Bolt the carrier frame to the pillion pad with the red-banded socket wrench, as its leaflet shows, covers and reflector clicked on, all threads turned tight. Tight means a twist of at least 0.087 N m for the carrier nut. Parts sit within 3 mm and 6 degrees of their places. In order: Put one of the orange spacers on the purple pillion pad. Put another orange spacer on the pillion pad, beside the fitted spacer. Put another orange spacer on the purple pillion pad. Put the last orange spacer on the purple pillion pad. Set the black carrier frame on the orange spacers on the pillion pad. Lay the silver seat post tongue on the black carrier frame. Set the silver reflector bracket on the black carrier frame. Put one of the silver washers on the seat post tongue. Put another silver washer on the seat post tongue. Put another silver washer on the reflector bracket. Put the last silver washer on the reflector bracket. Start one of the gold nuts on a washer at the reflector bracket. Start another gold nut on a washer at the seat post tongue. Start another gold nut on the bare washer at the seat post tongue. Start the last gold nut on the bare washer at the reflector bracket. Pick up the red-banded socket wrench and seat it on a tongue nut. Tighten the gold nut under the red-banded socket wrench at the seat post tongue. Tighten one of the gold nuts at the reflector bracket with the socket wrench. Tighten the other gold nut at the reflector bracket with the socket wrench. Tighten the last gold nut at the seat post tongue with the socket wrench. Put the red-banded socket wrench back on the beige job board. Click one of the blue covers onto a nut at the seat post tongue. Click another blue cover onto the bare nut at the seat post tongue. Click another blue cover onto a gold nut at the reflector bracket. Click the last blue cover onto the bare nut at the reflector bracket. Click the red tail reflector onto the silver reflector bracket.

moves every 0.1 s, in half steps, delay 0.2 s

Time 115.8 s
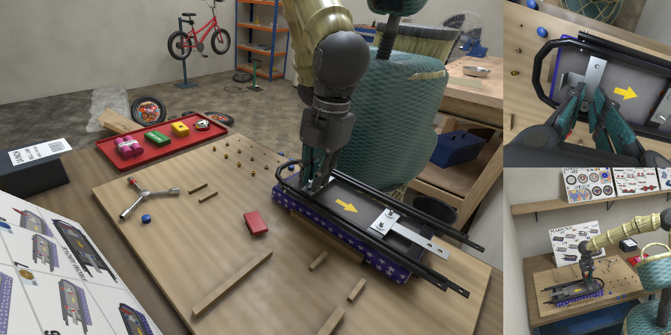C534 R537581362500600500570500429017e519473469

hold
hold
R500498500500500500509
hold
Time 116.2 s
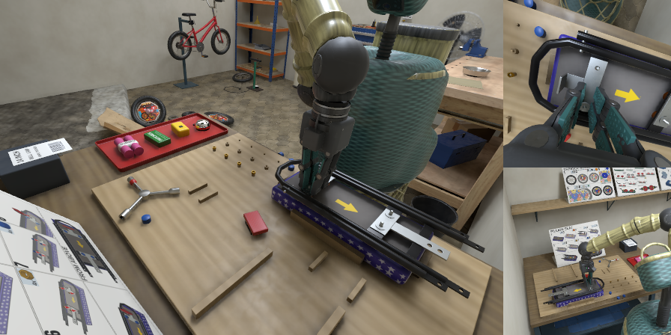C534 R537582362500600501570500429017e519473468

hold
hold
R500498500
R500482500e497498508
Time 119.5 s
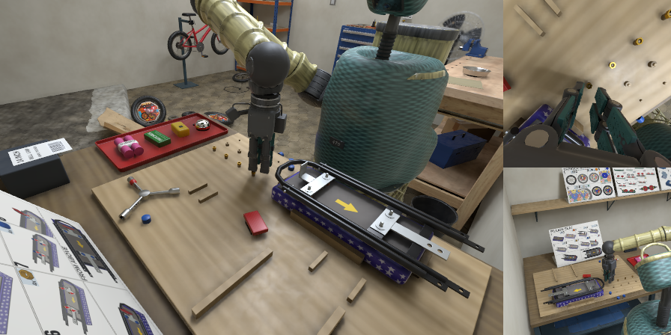C534 R509590387500600500526500596022e465508496

R500508500
hold
hold
R500500500500500500486
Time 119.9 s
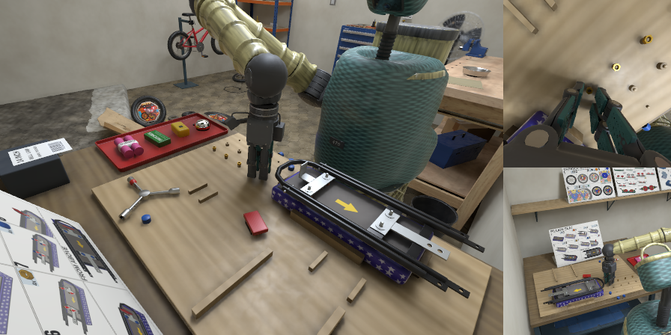C534 R509594387500600500526500596022e464510495

R500502500
hold
hold
hold
hold
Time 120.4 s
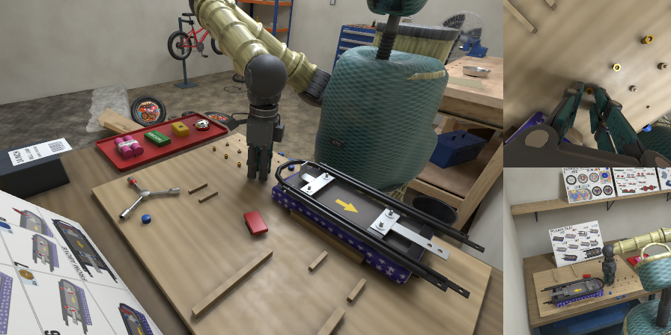C534 R509595387500600500526500596022e464510495

hold
R500500500500500500497
hold
hold
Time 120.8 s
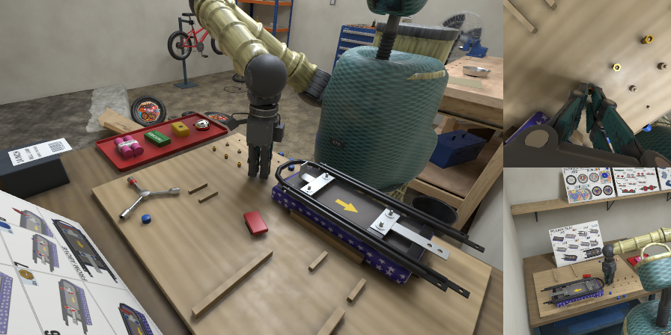C534 R509595387500600500526500596009e464510495

R500480500e499498504
R502460500e503492508
R502442500500498500500e509482511
R502432498500492500500e513480510
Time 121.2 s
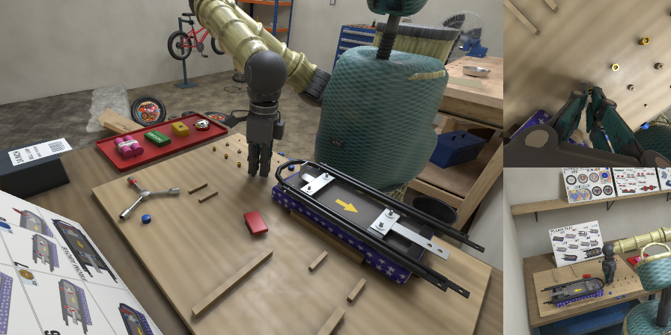C534 R509592387500600500526500596009e464510495

R512428489500470500500e510488499
R525432479500446500500e507498481
R541446467500436500500e508502459
R554464457500434500500e510506441
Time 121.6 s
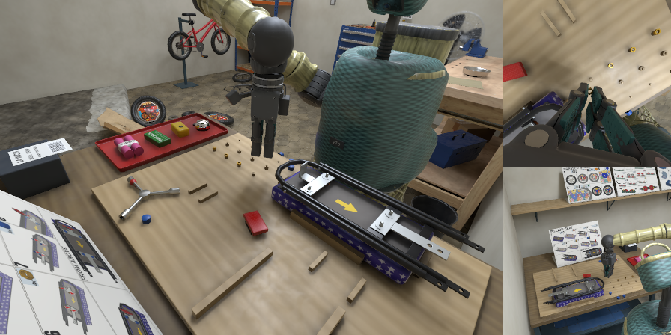C534 R510579387500600500516500599009e466506497

R562480450500434498500e514512429
R564490448500434498500e514516425
R562498448500436500500e516520426
R562504450500438500500e516522428
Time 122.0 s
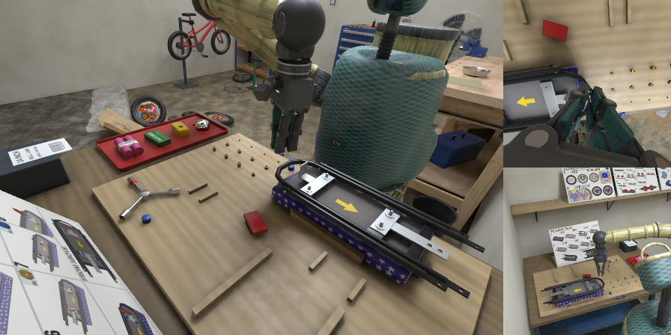C534 R522569376501600500460500592009e468507485

R554514457500442500500e513524435
R541522465498450500500e507528449
R525532479498458498500
R513536492500466498500
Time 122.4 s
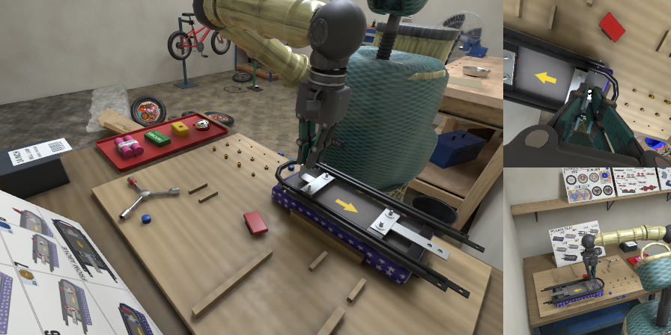C534 R535571366500600501424499565009e472512469

R504530499500482500500
R502522500500494500500
R500510500
hold
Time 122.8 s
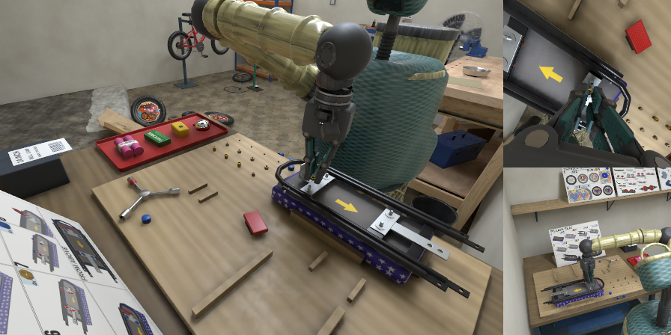C534 R537578364500600501412500548009e471517464

hold
hold
R497502495498500500500
R493504491
R493506491
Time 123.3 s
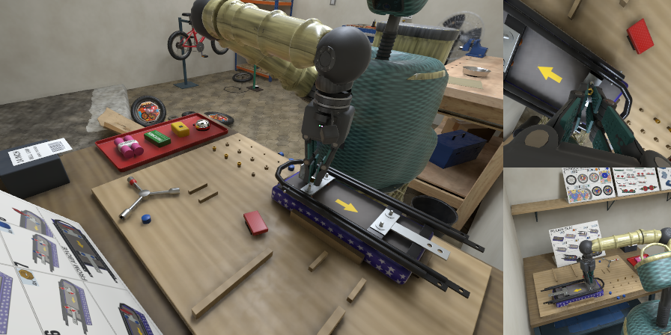C534 R537579364500600501412500547009e471518463

R497506492498500500500
R501506496498506502500
R500506498500514502500e500500498
R502504498500518500500
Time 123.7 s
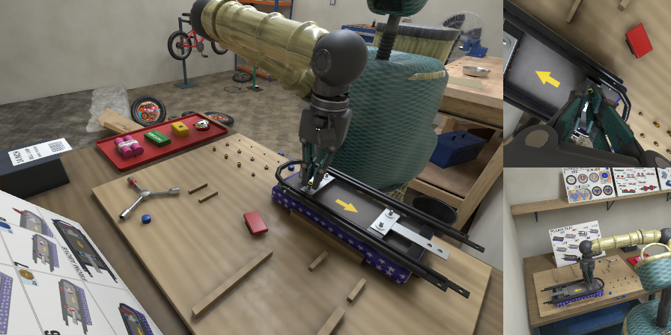C534 R536580362501600499412501547009e471519463

R502504498500518500500
R502506498500518500500
R502504498500518500500
R502502498500524500500
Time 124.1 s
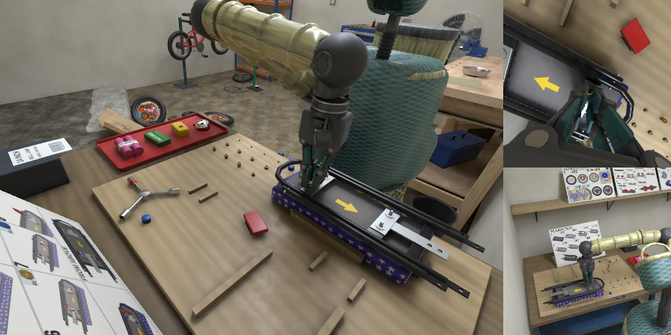C534 R536581362500600499418500558009e472518463

R505500497500532500500e508488499
R505500497500536500500
R503500496500536500500
R503500496500536500500
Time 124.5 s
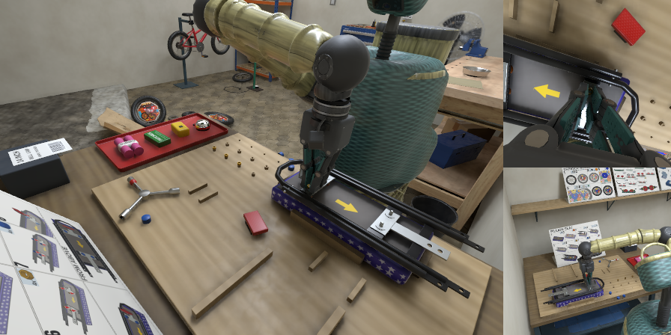C534 R537581362500600499428500570009e473515463

R503500496500534500500e508488501
R502496498500520500500
R500494500
R500494500
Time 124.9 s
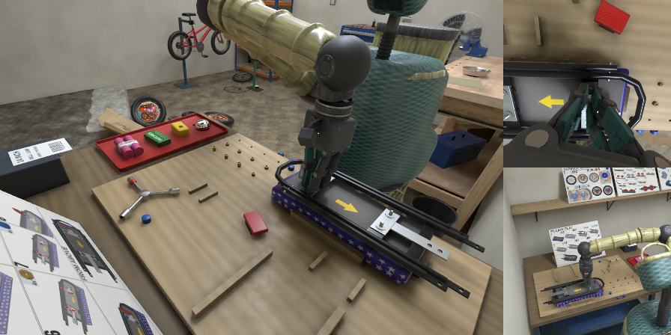C534 R537582361500600499453500588009e476512463

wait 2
R500496500
R500498500500502500508
hold
R502500500
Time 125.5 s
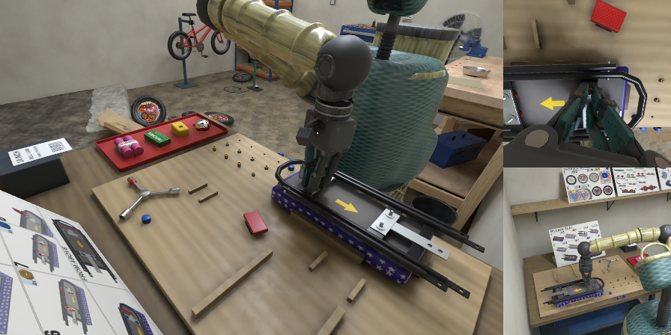C534 R537581360500600500455500589009e476512463

hold
R500498500
R500482500
R497464504500498500505
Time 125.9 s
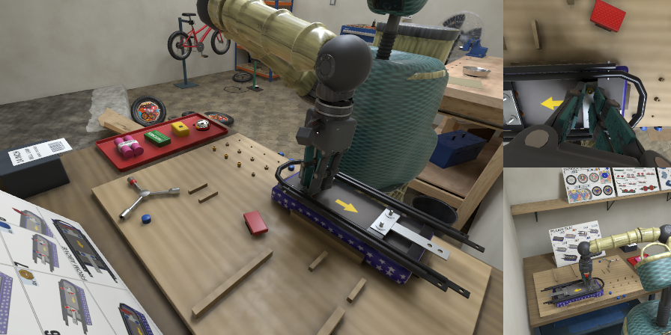C534 R537581360500600500456500590017e476512463

R488454516500496500500
R472456530500494500500e482492540
R451472550500490500500e465504560
R437488564500486500500e455514575
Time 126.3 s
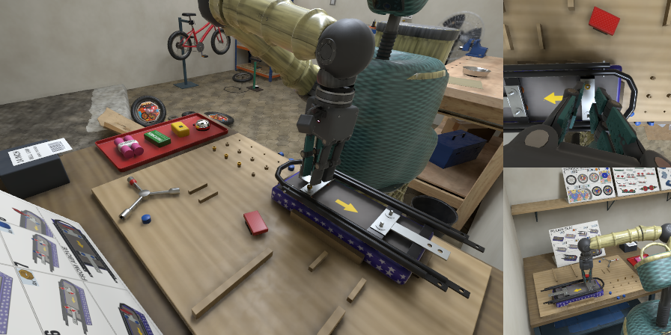C534 R536575362500600500454500589022e476509466

R431500571500484500500e450520582
R431510573500484500500e452524582
R434524569502484500500e455530578
R437536564502484500500e458536573
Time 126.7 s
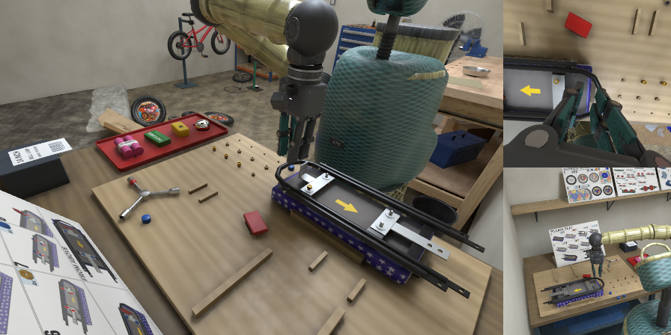C534 R523571375500600499446501584022e467511481

R444542557502486500500e465536564
R453542550500488500500e470536556
R460538541500488500500e475532547
R465534535502490500500e480526540
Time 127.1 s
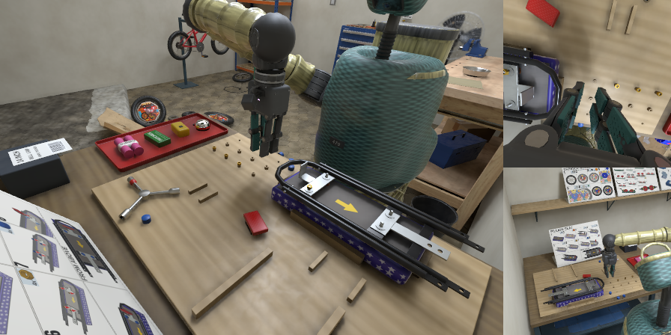C534 R509578390500600499436501577022e458519498

R472528530502492500500e485522534
R478522525500494500500e488520531
R483516518
R488512512
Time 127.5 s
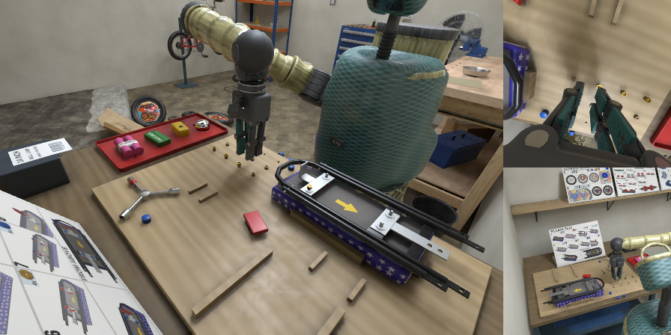C534 R501586398501600499431501572022e453525508

hold
hold
hold
R500500500
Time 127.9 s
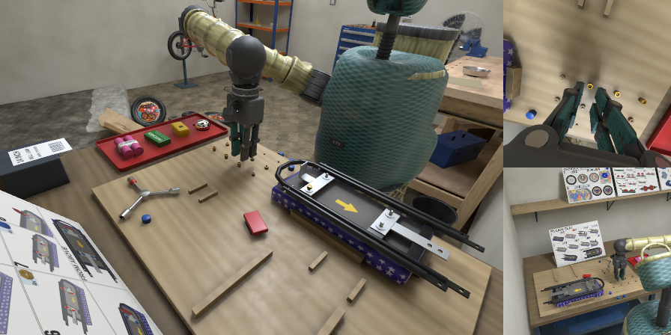C534 R499589401501600499430501571022e452527512

R500502500
R498514498
R498526498
R498526500
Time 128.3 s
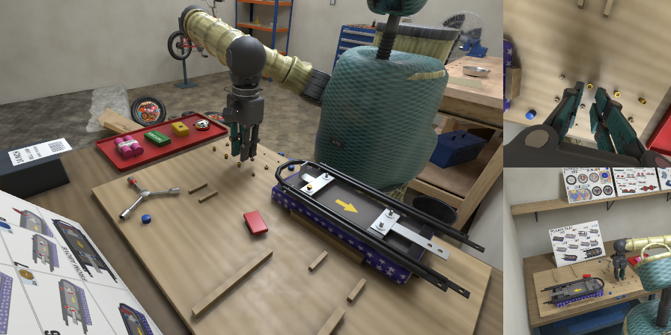C534 R499589401500600499430501571022e452527512

R500516500
R500508500
hold
hold
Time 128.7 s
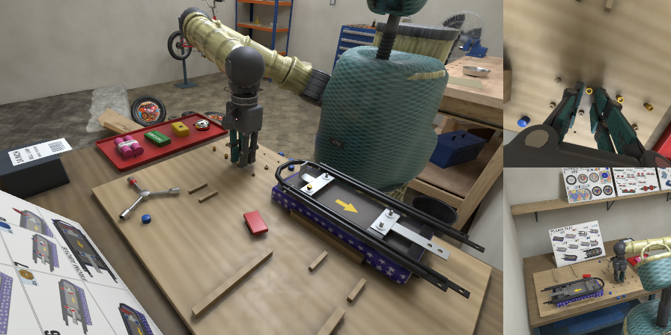C534 R498594401500600499430501571022e451529511

R502498498500500500486
R502500498
hold
R500502500500500500497
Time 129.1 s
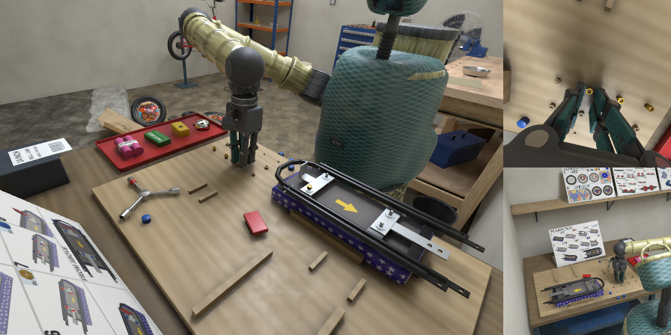C534 R498594401500600499430501571011e451529511

hold
hold
R502484498e500500498
R507464495e505490497
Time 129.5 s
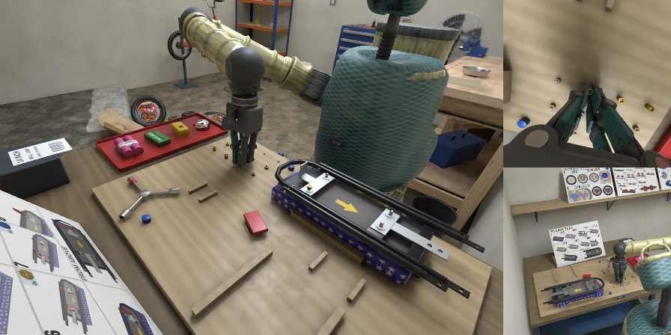C534 R498594401500600499430501571009e451529511

R516450484500506500500e514472484
R528446474502514502500e521462469
R542444459502520502500e527458453
R554446449500524500500e532454442
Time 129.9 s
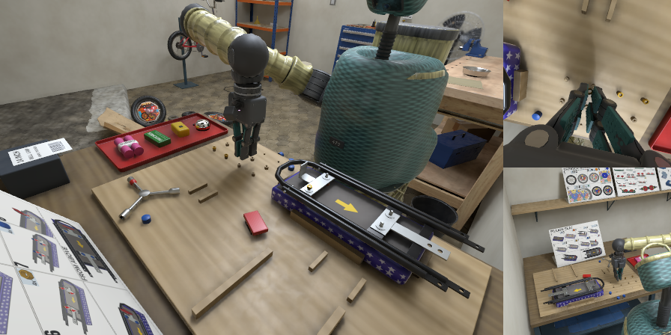C534 R501586398500600499432501574009e452526510

R560446444500524500500e537452435
R565452440500524500500e542454431
R568462435500524500500e546458428
R570472433500524500500e549462424
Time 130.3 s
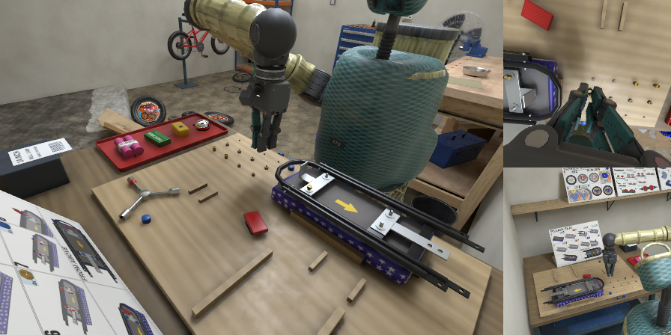C534 R512574387500600500446500584009e459516497

R572484431498526500500e549468424
R574494430498526500500e551474422
R574502430498524500500e553478421
R572504429498524500500e557480423
